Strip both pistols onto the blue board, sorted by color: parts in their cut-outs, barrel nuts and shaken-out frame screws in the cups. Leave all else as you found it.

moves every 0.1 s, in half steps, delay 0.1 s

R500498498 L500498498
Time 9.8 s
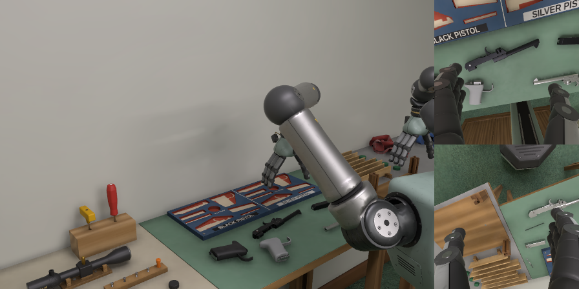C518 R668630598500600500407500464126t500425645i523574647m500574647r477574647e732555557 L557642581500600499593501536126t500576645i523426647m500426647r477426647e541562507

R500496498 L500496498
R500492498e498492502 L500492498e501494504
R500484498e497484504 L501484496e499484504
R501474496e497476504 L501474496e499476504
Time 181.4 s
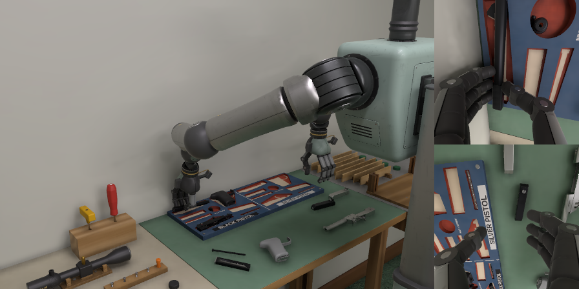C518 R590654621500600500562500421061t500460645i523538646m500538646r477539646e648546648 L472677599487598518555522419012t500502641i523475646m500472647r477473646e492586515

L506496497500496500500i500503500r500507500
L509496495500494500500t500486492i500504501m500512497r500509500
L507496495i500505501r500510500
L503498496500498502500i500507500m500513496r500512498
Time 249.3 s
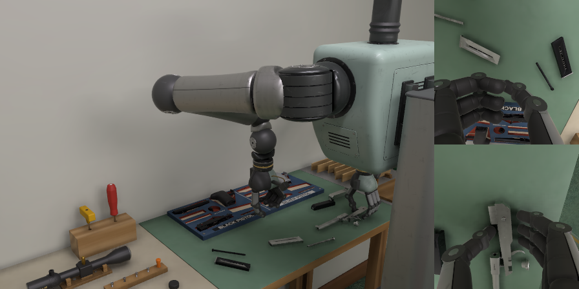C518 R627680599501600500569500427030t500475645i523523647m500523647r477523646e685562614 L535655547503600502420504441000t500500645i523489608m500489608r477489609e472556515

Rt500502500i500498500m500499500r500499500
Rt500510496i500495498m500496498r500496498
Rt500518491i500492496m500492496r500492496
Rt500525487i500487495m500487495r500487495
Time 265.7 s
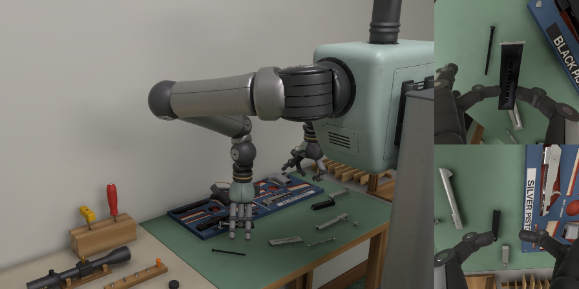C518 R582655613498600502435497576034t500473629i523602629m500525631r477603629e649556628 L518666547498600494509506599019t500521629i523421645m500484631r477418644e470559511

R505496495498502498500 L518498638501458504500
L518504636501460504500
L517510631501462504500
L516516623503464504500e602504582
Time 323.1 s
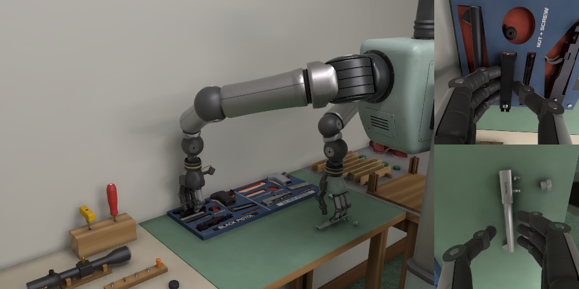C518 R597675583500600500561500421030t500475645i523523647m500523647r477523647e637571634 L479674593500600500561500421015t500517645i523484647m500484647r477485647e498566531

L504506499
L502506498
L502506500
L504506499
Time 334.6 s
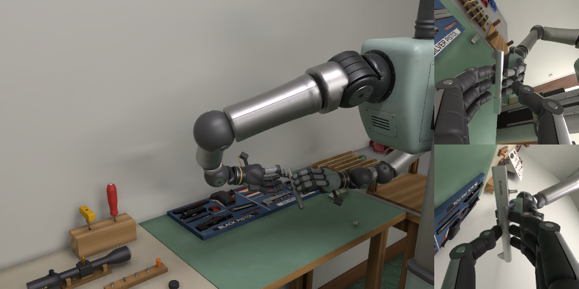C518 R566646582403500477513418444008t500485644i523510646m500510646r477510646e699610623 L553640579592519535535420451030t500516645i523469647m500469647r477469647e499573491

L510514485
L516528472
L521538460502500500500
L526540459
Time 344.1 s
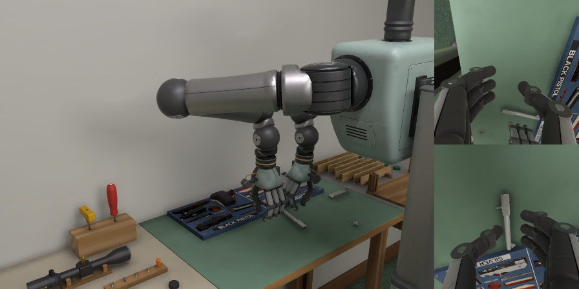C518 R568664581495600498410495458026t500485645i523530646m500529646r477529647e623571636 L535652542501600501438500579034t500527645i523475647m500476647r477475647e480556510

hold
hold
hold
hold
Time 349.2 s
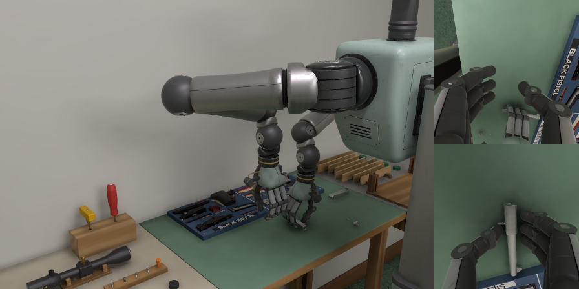C518 R571680582494600497409493459026t500485645i523529646m500529646r477529647e621578633 L537651544500600500438500579034t500527645i523475647m500476647r477475647e479556509

hold
Rt500507499i500490500m500490500r500490500
Rt500520491
hold
Rt500516492m500496500
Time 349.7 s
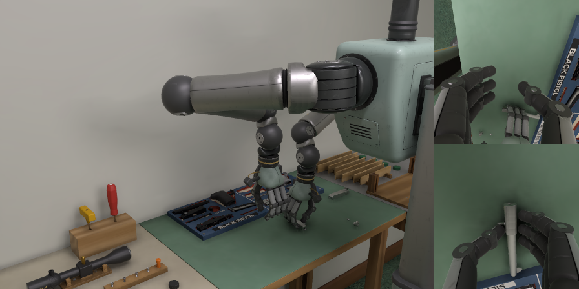C518 R571681581494600497409493459016t500490644i523524647m500523646r477524647e621578632 L537651544500600500438500579034t500527645i523475647m500476647r477475647e479556509

Ri500492499m500492499r500496499
R502500500i500488498m500489499r500492498
Ri500487498m500488498r500489497
Ri500486497m500487497r500487496
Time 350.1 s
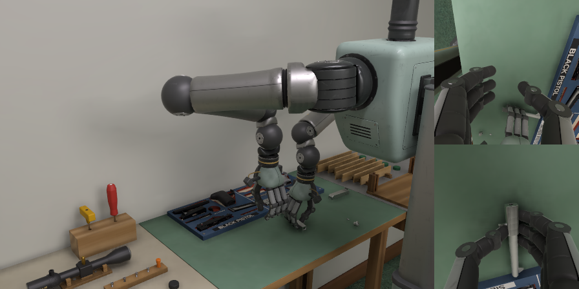C518 R571681581493600497409493459012t500494642i523524648m500524648r477523647e621578633 L537651544500600500438500579034t500527645i523475647m500476647r477475647e479556509

Ri500484495m500484495r500485495
Rr500485495
hold
hold
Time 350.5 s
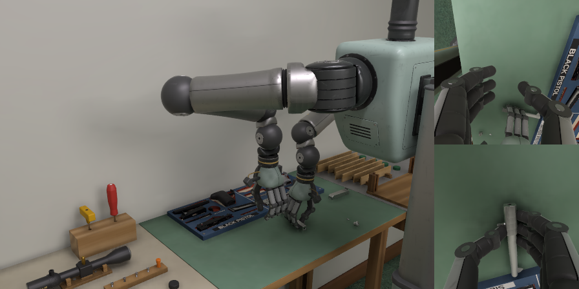C518 R570681581493600497409493459012t500492643i523521647m500522647r477520647e621578633 L537651544500600500438500579034t500527645i523475647m500476647r477475647e479556509

R504498501
R504496501
R502494498
R500490498
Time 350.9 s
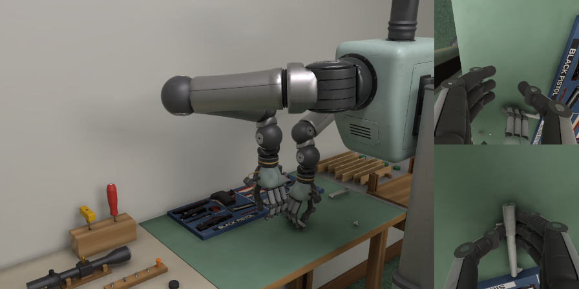C518 R571681582494600497409493459012t500491643i523520647m500521647r477519647e621578633 L537651544500600500438500579034t500527645i523475647m500476647r477475647e479556509

R500486498
R502482498
R502476498
R502468500
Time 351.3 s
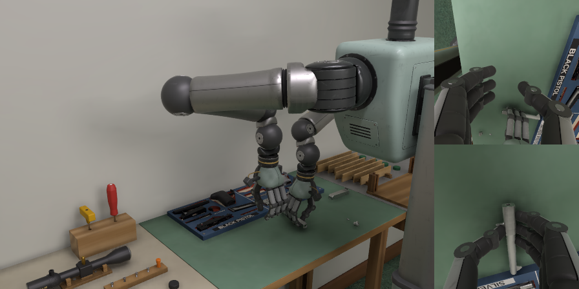C518 R571678581494600497409493459012t500491644i523520647m500520647r477519647e621577633 L537651544500600500438500579034t500527645i523475647m500476647r477475647e479556509

R502462500
R502460500
R502464498
R502470498i500501500m500499499r500508502
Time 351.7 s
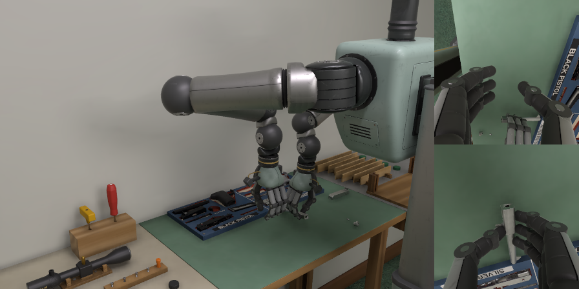C518 R571671582494600497409493459012t500491644i523518646m500520647r477514645e621573634 L537651544500600500438500579034t500527645i523475647m500476647r477475647e479556509

R502482500i500503500m500498498r500514503
R502492500m500497498r500516504
Ri500499500m500491497r500508502
Rt500509495i500496500m500489497r500498500
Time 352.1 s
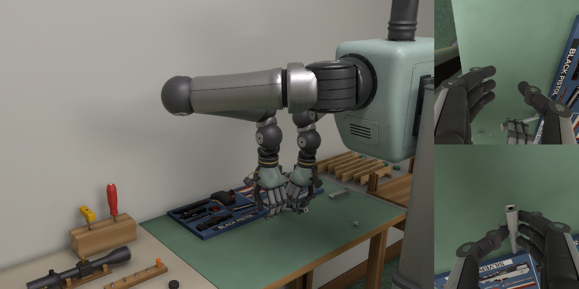C518 R571667582494600497409493459008t500498640i523523647m500524647r477524648e621571635 L537651544500600500438500579034t500527645i523475647m500476647r477475647e479556509

R502500498i500497500m500498500r500493499
Rm500501501
Rm500502501r500496499
hold
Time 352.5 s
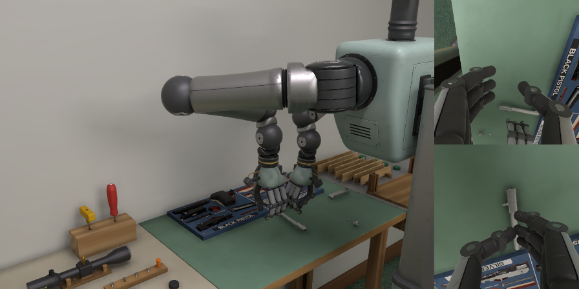C518 R571667582494600497409493459000t500505637i523520647m500518646r477523648e620571635 L537651544500600500438500579034t500527645i523475647m500476647r477475647e479556509

Rt500494503i500495500m500495500r500493499
R499502494500498500500t500475509i500498500m500498501r500497500
R492506485500496500500t500471509i500502500m500502500r500502500e475494489
R487518476500494498500t500472506i500508500m500508500r500508500e460490483
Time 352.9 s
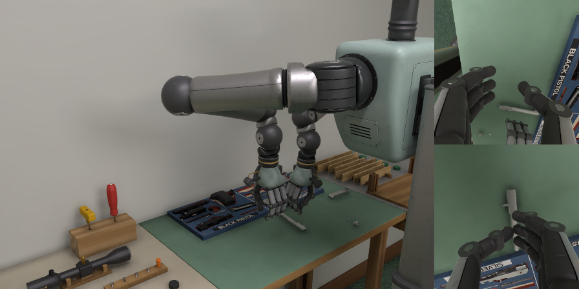C518 R570667581494600497409493458000t500501639i523517647m500517647r477517647e620571635 L537651544500600500438500579034t500527645i523475647m500476647r477475647e479556509

R484530472502492498500e457502476
R489530478502494498500
R497520490
R502510498
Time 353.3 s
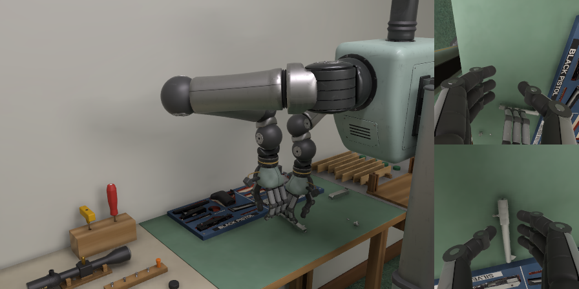C518 R567673576496600498411495454032t500475645i523524647m500525647r477525647e612572630 L537651544500600500438500579034t500527645i523475647m500476647r477475647e479556509

R504504501
hold
hold
hold
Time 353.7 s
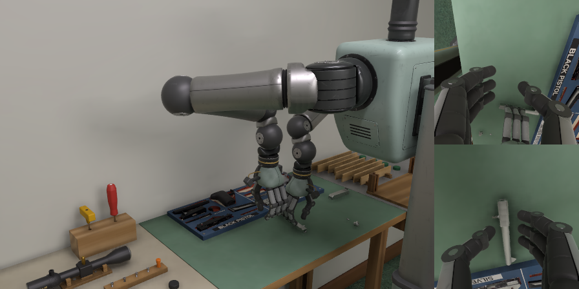C518 R567674576495600498411495454034t500473645i523525647m500525647r477525647e612573630 L537651544500600500438500579034t500527645i523475647m500476647r477475647e479556509

R502500500
R502504500
R504506501
R504506499
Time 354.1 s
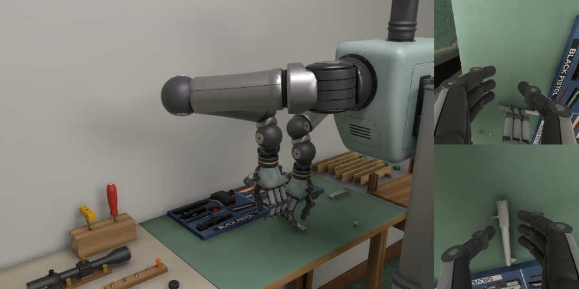C518 R567675576495600498411495454034t500473645i523525647m500525647r477525647e612573630 L537651544500600500438500579034t500527645i523475647m500476647r477475647e479556509

R502506500
R502508500
R502508498
R502510498
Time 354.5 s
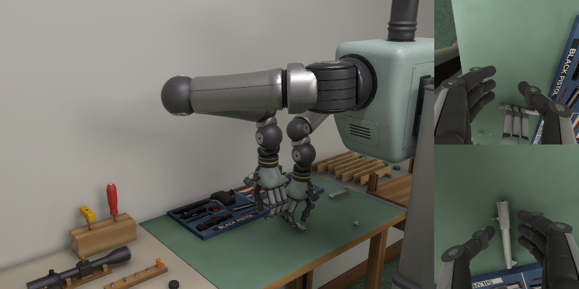C518 R567677576496600498411495454034t500473645i523525647m500525647r477525647e612574630 L537651544500600500438500579034t500527645i523475647m500476647r477475647e479556509

R502508500
R502508500
R502510498
R502510498
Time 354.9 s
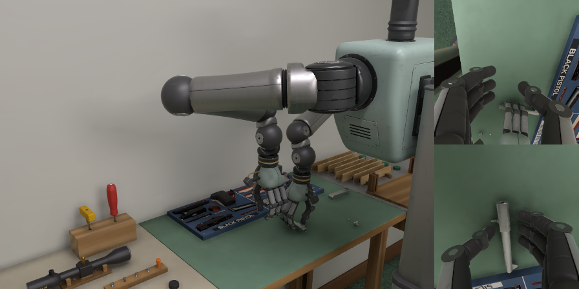C518 R567679576495600498411495454034t500473645i523525647m500525647r477525647e612575629 L537651544500600500438500579034t500527645i523475647m500476647r477475647e479556509

R502508500
R502508500
R502498500
hold
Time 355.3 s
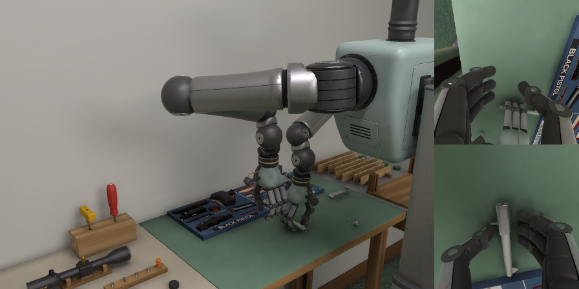C518 R567680576496600498411495454034t500474644i523525647m500525647r477525647e612577629 L537651544500600500438500579034t500527645i523475647m500476647r477475647e479556509

hold
hold
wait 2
R504500499
R502502498
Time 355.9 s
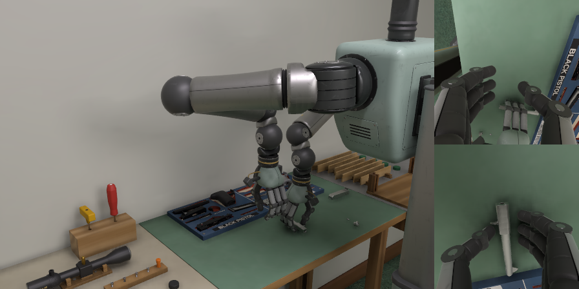C518 R567680576495600498411495454034t500473645i523525647m500525647r477525647e612577629 L537651544500600500438500579034t500527645i523475647m500476647r477475647e479556509

R502502498
hold
Rt500500501
hold
Rt500501501i500498500m500498500r500498500
Rt500504500i500494500m500495500r500494500
Rt500505500
Rt500505500i500494500m500495500r500494500
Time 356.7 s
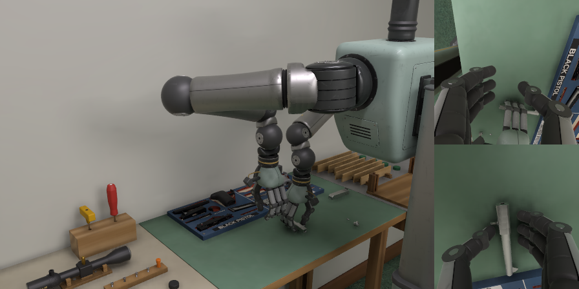C518 R567680576496600498411495454033t500474645i523524647m500524647r477524647e612577629 L537651544500600500438500579034t500527645i523475647m500476647r477475647e479556509

Rt500505500i500494500m500495500r500494500
Rt500505500i500494500m500495500r500494500
Rt500505500i500494500m500495500r500494500
Rt500505500i500494500m500495500r500494500
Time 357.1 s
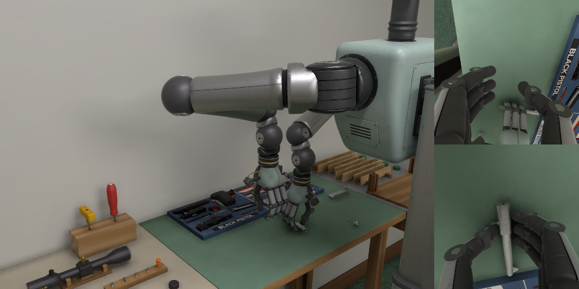C518 R567680576496600498411496454023t500477645i523516647m500518647r477516647e612577629 L537651544500600500438500579034t500527645i523475647m500476647r477475647e479556509

Rt500505500i500494500m500495500r500494500
Rt500506500i500500499m500495500r500494500
Rt500501500m500495500r500494500
Rm500494499r500499499
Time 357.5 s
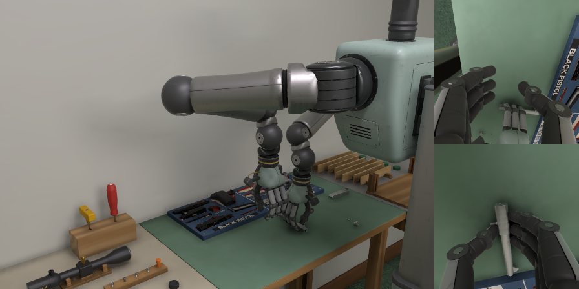C518 R567680576496600498411496454016t500479645i523512647m500513647r477511647e612576629 L537651544500600500438500579034t500527645i523475647m500476647r477475647e479556509

Rt500512496i500493498m500495498r500494497
Rt500523490i500487496m500491495r500489494
Rt500531485i500483494m500486493r500485493
Rt500529485
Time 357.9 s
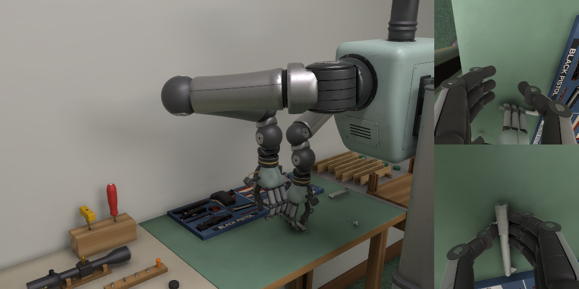C518 R567680576496600498411496454013t500480645i523511646m500511647r477509646e612577629 L537651544500600500438500579034t500527645i523475647m500476647r477475647e479556509

hold
Rt500528486
hold
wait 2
R502498498
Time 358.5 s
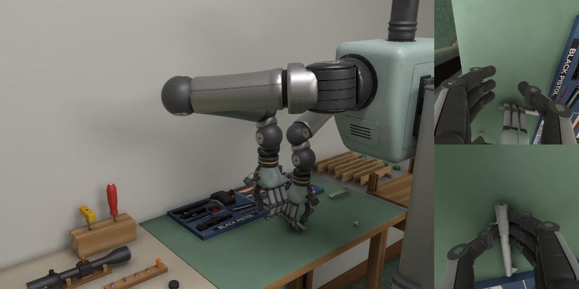C518 R567680576496600498411495454012t500481645i523510646m500510646r477508646e612577629 L537651544500600500438500579034t500527645i523475647m500476647r477475647e479556509

R502496498
R500492500
R500488500
R502484500
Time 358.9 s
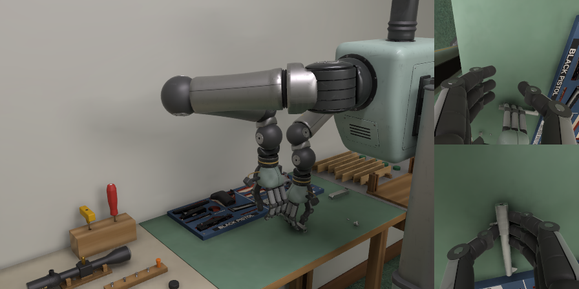C518 R567680576496600498411495454012t500481645i523510646m500510646r477509646e613576629 L537651544500600500438500579034t500527645i523475647m500476647r477475647e479556509

R504480499
R502478498
R502486498
hold
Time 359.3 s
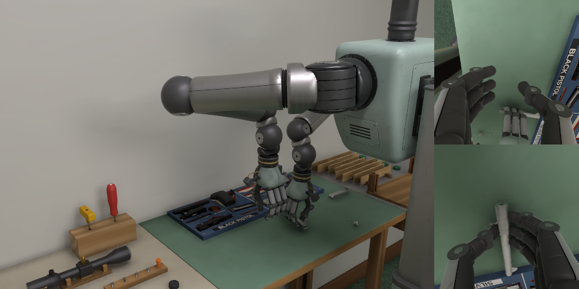C518 R567676576495600498411495454012t500481645i523510646m500510646r477509646e613575630 L537651544500600500438500579034t500527645i523475647m500476647r477475647e479556509

hold
R502498500i500484493r500486494
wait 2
R502486500
R499474504
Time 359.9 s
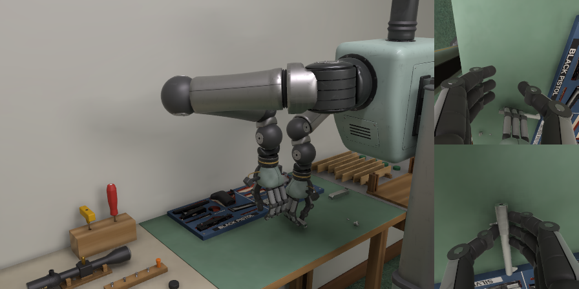C518 R567676576496600498411495454012t500481645i523510646m500511646r477509647e613574630 L537651544500600500438500579034t500527645i523475647m500476647r477475647e479556509

R489458521502512502500
R476448547504528503500
R459452583505548505500e514462520
R441462609507564509500e516468518
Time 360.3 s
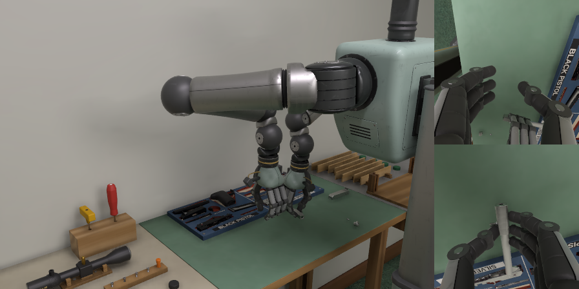C518 R564668582494600500407495463012t500481645i523510646m500511646r477509647e614569632 L537651544500600500438500579034t500527645i523475647m500476647r477475647e479556509

R433472622509572511500e516480514
R433482626508574513500e505490505
R433494624506574515500
R431502628506576519500
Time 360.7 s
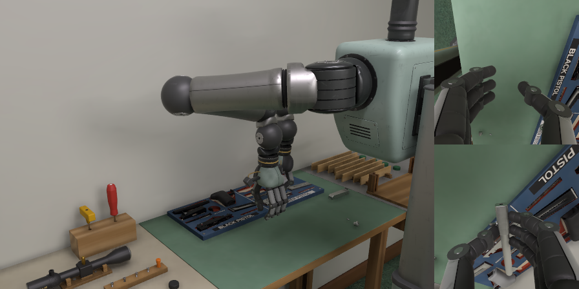C518 R550662608489599509402488513012t500481645i523510646m500511646r477509647e616564635 L537651544500600500438500579034t500527645i523475647m500476647r477475647e479556509

R433514626506574519500
R434524618503568521500e471524478
R447538596504556519500e469528474
R463544570502542514500e473530472
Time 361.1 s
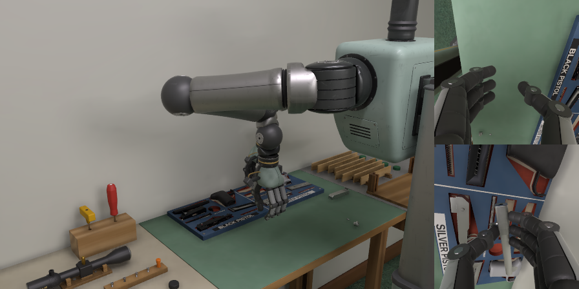C518 R534665636484597519426476562012t500481645i523510646m500511646r477509647e613568632 L537651544500600500438500579034t500527645i523475647m500476647r477475647e479556509

R481538536503522508500
R494526511
R503512496t500527487i500483492
R503502496
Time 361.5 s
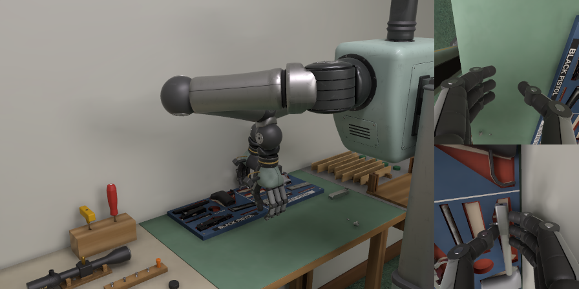C518 R528673646482596523441471575012t500481645i523510646m500511646r477509647e609573628 L537651544500600500438500579034t500527645i523475647m500476647r477475647e479556509

hold
R502498498500500500500
Rt500525488i500485493m500487494r500488495
R500500500t500521491i500487494m500490495r500490496
R499502504t500518493i500488495m500491496r500492497
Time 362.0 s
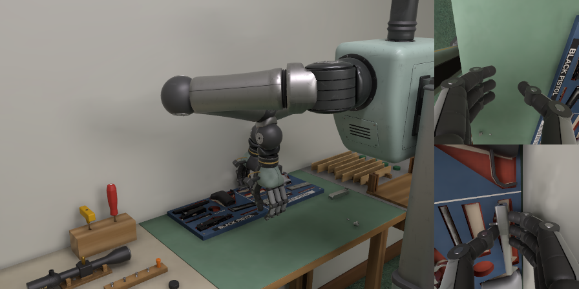C518 R528674646482595523441470575012t500481645i523510646m500510646r477509647e609574628 L537651544500600500438500579034t500527645i523475647m500476647r477475647e479556509

R499502504t500516494i500489496m500492497
Rt500514495i500490496m500493497r500493497
R502498500t500514495i500491496
Rt500513496m500494498r500494498
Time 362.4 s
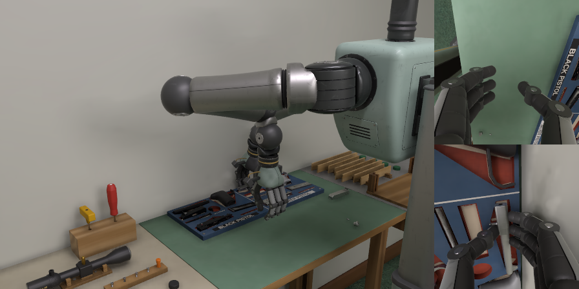C518 R528675647482595523441470575013t500481645i523510646m500511647r477509647e608574627 L537651544500600500438500579034t500527645i523475647m500476647r477475647e479556509

Rt500512496
Ri500492497r500495498
hold
Rt500512496r500496499
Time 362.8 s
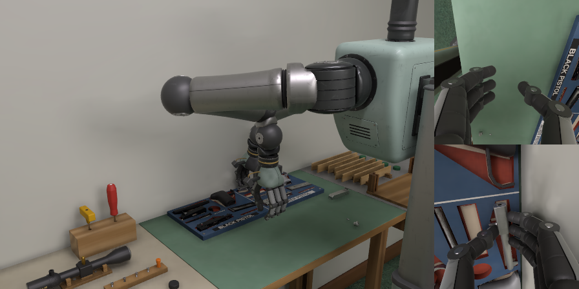C518 R528675647482595523441470575013t500480645i523509646m500511647r477509647e608574627 L537651544500600500438500579034t500527645i523475647m500476647r477475647e479556509

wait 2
Ri500493497
R506496499
Rm500495497
R504498501
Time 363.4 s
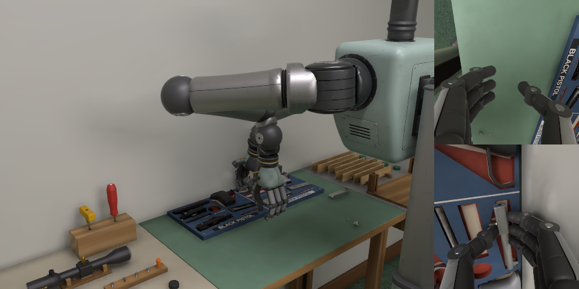C518 R528675647482595523441470575013t500480645i523510646m500511647r477509647e608574627 L537651544500600500438500579034t500527645i523475647m500476647r477475647e479556509

R502498500
hold
hold
R502498500500504500500
hold
